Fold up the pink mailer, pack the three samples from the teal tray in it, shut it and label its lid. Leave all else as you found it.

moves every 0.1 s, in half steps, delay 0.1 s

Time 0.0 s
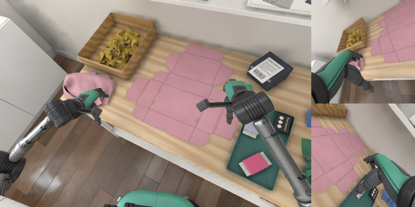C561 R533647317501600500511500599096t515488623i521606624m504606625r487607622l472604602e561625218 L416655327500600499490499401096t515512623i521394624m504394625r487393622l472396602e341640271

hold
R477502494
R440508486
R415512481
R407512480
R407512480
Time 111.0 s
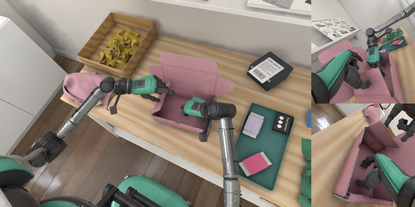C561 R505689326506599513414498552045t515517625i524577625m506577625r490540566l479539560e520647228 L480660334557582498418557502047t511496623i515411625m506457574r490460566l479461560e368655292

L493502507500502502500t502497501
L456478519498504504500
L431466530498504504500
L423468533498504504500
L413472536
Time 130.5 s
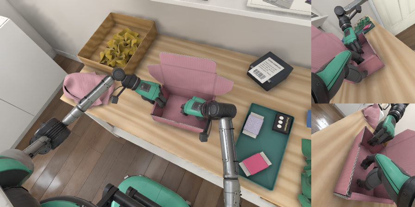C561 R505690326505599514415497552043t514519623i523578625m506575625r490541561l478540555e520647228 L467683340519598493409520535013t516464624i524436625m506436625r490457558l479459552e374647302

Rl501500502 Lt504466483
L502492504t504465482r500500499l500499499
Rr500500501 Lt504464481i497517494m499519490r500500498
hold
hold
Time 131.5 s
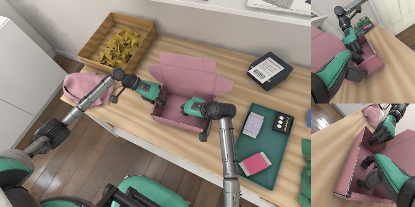C561 R505690326506599514415498552043t514519624i523578625m506576625r490541563l479540557e520647228 L467683340519598493409520536011t515464624i523439625m505439625r490456556l478458551e374647302

hold
hold
hold
L502502502500500500500
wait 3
L502496504498498502500t504465482i498514495m500516492
Rt502501500m500499500r500500499l500500499 L502492504t503468485i498512496m500514493
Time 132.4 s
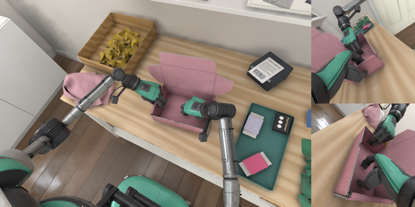C561 R505690326506599514415498552043t514519624i523578625m506576625r490541564l479540558e520647228 L467683340518598494409519536011t515464624i523439625m505439625r490456556l478458551e375647302

L504492504498498504500t502476489i499508497m500511494
Ri500497500 L504492504501498506500t501483494i500505499m500507497
Rr500500499 L504492504501500506500t500494498i500502499m500503499
L502494504503500506500t500501500i500499500m500499500
L502496502503500506500
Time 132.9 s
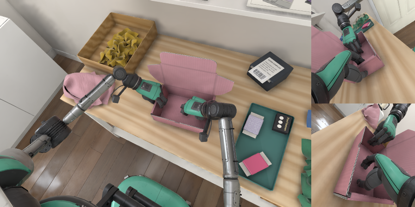C561 R505690326505599514415497552043t514519623i523578625m506575625r490541563l478540557e520647228 L467682340514599495408515536012t515465624i523438625m506438625r490457556l478458551e376646303

L504500502503498508500
L506502501506500517500t500500499i500499500m500500499
L508504499509500529500t500502500i500497500m500498500
R504530496 L508504499512500537500m500497500
L508504499514498539500t500502500i499497500
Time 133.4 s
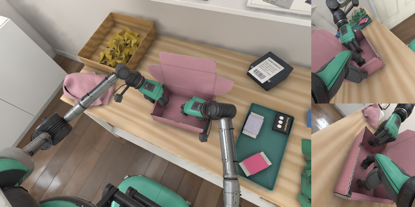C561 R505690326506599514415498552043t514519623i523578625m506575625r490541563l478540557e520647228 L468682340498600501407498536019t515469624i523434625m506435625r490457556l478458551e380642307

L508504501514500539500m499498499
L508506501514500535500t500499500i500499500m500500499r500503510l501503509
L506504501509500523500t501493498i500504499m500503499r500503509l501503508
Lr500502506l500502505
Lt501493499m500504500
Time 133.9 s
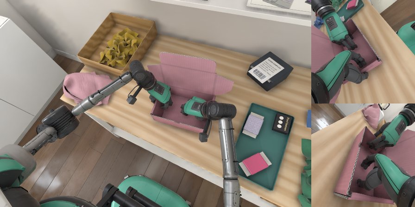C561 R505690326506599514415497552043t514519623i523578625m506575625r490541563l478540557e520647228 L468682340471595511411469534020t515468624i523433625m506433624r490460564l479461558e388637309

L502502502498500498500t500493499m500504500r500499498l500499498
Rt502502501l500500499 Lt500492498i500504499m500505499
Rr500500499 L502504502500500498500t501491497m500505498
Lt501489497i500504500m500506498r500500499
L500502502498500496500t501488497m500506498l500500499
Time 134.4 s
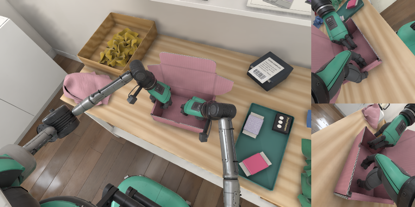C561 R505690326506599514415498552043t513519623i523578625m506575625r490541562l478540556e520647228 L468682340473596511411471534017t515467624i523435624m506435625r490459562l479460557e387638309

L498502504493500487500t501487496i500504499m500507497r500500499
Rt502500500i501498500 L496500504489500477500t502485495i499506498m500508497
Rm500501500r500500501l501500501 L496500504489500471500t502484495i499507498m500508497r500500499
Rt502500501 L496500504489500469500t502484495m500508497l501500499
L496500504487500469500t502483494i499507498m500508497
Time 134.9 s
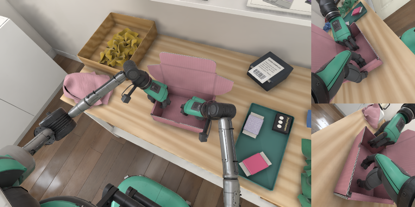C561 R505690326506599514415498552043t514518623i523578625m506576625r490541562l479540556e520647228 L468681340490599504407489535013t515465623i523436625m506437624r490459561l478460556e380642307

Rt501502501i500497501m500499501 L496500504487502469500t502483494i499508498m499508497r500499499
Rt502503500m500499500l500500499 L496502504486500467500t503482494m499509497
Rt502502500r500500499 L496502504488500467500t503481493i499508497m499509496r500499499l500499499
R504530496t502501500i501498500 L496502504489500469500t503481493i499509497m500510496
L497502506489500471500t503480492m500511495r500500499
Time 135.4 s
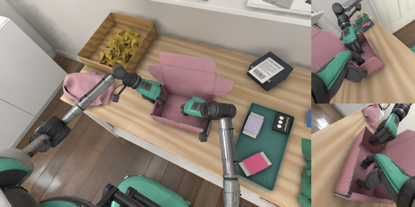C561 R505690326505599514415497552043t514518624i523577625m506575625r490541562l479540556e520647228 L467681340518598494408519535010t515463623i523438625m506438624r490458560l479460554e374647302

Rm500501500r500500501l500500501 L498500504492500481500t503480492i499510497l500500499
Rt501500501 Lt503480491i499511496m499512494
Ri500499500
Rr500500501 Lt503478491i499512496m499513494r500499499
Rl501500501
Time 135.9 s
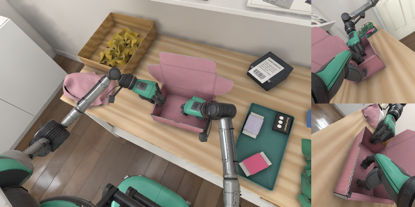C561 R505690326506599514415498552043t514518624i523577625m506576625r490541563l478540557e520647228 L466681341529595489411531534008t515461622i523438625m506438625r490458559l478459553e373649300

Lt504477490m499514493l500500499
Rr500500501 L504500502t504476489i498512496r499500499
Lt504475488
L502502502t504474487i498511495m499513492l500499499
Lt505472486i498513495m499514492r500500499
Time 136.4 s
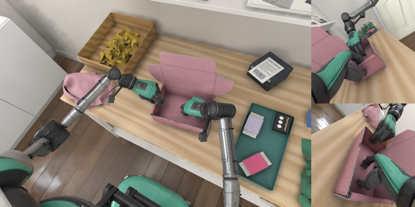C561 R505690326506599514415498552043t513518624i523577625m506576625r490541564l479540558e520647228 L466681341529595489411531534004t515460622i523441624m506441624r490458558l478459552e373649300

hold
Lt505471486i498514495m498516492r500499499
Lt505470484i498514494
L504500502500500504500
L506500503503500508500t505472487i498513495m502515492r500500499
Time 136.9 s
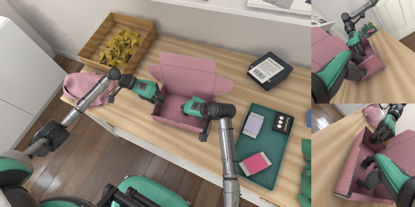C561 R505690326506599514415498552043t513519624i523577625m506576625r490541564l479540558e520647228 L466681340528595489411530534003t514460622i523441624m503441624r490457557l478458552e373648300

L508500503503500510500t504479491i498509496m503511494l500500499
L508500501503500510500t503485495i499506498m502508496
L506500501503500512500t501492497i499503499m499504498
L506502501503500512500t499499499i501500500m497500500r500500501l500500501
L506502501506498517500t499500499i500499500m498499500
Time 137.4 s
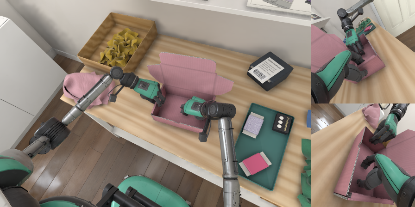C561 R505690326506599514415498552043t513519624i523578625m506576625r490541564l479540558e520647228 L467681341519598493409521535006t515462623i523441624m505441624r490457556l478458551e374647302

Rt502499500l500500501 L508502499509498523500t499500499i500498500m498498500
L508504499511500529500i500499500m499499500
L510504499512500533500
Rt502500501 L510504501512500533500i500501500m500501500
Rt502502501i501498500l500500499 L510506501512500533500i500502500m500502500
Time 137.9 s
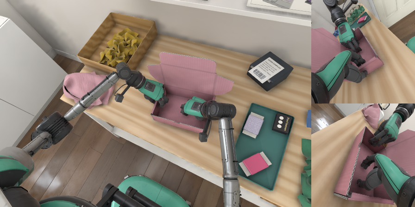C561 R505690326506599514415498552043t513518623i523577625m506576625r490541564l479540559e520647228 L467681340494600502407494535010t515464623i524440624m503440624r490457557l477458552e380642307

Rm500499500r500500499l500500498 L508506501514500535500t500497499
Rr500500498 L508506499514500535500t500499500i500498501m501500500r500501502l501501502
L508506501509500525500t501502501m503497501r500502509l502503508
Rt502501500 Lt501493498i499503499m502502499r500502507l501502506
Rt502500500m500501500 L502502504t503480493i498510497m501508497r500501502l501500502
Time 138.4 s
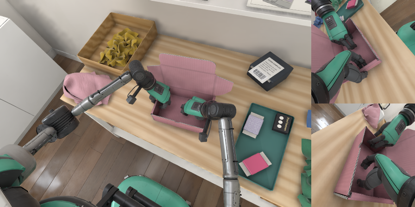C561 R505690326506599514415498552042t514519624i523578625m506575625r490541563l479540557e520647228 L468682340472595511411470534011t515466624i523439625m506440624r490459564l479461558e388638309

Lt504467484i497516493m500515492r500500497l501500497
Rt501500501r500500501l500500501 L502502502500500498500t504468483i498516493m500514492l501499497
Lt504468483i498516493m499515492r500500497l501500498
Rt501501501 L500500502495500490500t504467482i498516493m498516492r500500497l500500498
Rm500499500l500500499 L498498502492500481500l500500498
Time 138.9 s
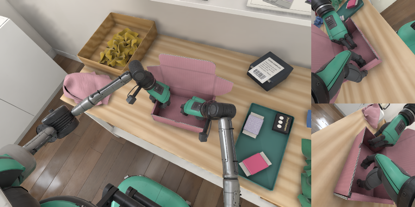C561 R505690326506599514415498552043t514519624i523578625m506576625r490541564l478539558e520647228 L467682340475596510410473534005t515462623i523443624m506442623r490460560l479460554e386638309

Rr500500499 L496496504489500473500r500499497l500500498
L496496504489502471500l500499498
L496494504487500469500
Rm500501500r499500500l501500501 L496494502487500469500t504469483i497517492r500499499
Rt501500501i500499501 L496494504489500469500
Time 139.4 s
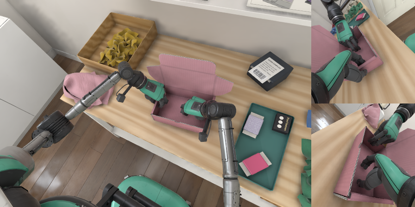C561 R505690326506599514415498552043t514518624i523577625m506575625r490541563l478539557e520647228 L467682340501600500407501535003t516460622i524442625m506442624r490459557l478459552e378643305

Rr500500501 L496494504489500469500t504471484i496518492m499517490r500499499l500499499
L496494504487500469500
Rr500500501l500500501 L496496504487500469500
L496496504491500477500
R504530496r500500501
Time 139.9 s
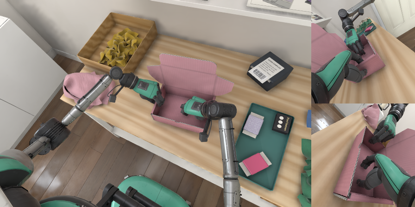C561 R505689326505599514415497552043t514518624i523577625m506576625r490541564l479539558e520647228 L466681341526596490410528534003t516459621i522441625m510441625r490458556l478458551e373648301

Lt504472486i498519491m495519489r499499499
hold
Rt501499500
hold
hold
L502498500501500506500
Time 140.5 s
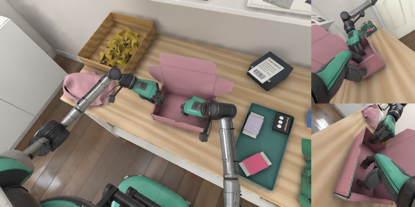C561 R505689326505599514415497552043t514518624i523577625m506576625r490541565l479539558e520647228 L466681341527596490410529534003t516459622i524441625m508441625r489457556l478458551e373648301

L506500495506500519500
L507504493509500529500t504473486m497520487
L509506493512500533500
L509510493509500527500
L506516495508500519500t506471485i497517493m501517490
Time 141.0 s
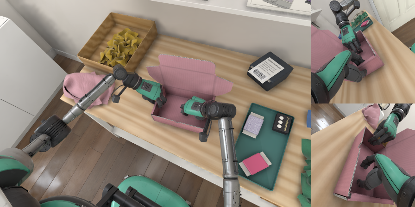C561 R505690326505599514415497552043t513518624i523577625m506576625r490541565l479539558e520647228 L467682340506600498407506535003t515461622i523443624m504443624r489457556l478458551e376645304

L504524496503500512500
L502532498t506469484m503515491
L502538498498500504500i498515493m505514492
R504530498 L500546498t505467482m503513493
L500548496
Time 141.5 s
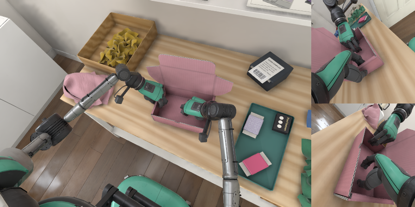C561 R505690326506599514415497552043t513518624i523577625m506576625r490541565l479539558e520647228 L467682340502600501406502535003t516462622i523444624m507444622r489457556l478458551e378644305

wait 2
R506532497
L500542496t505469485i498513495m501512495
L500540496t504473488i498511496m501510496
L500538496t503479492i498507498m501507498
L500536496t502486495i499505498m500504498
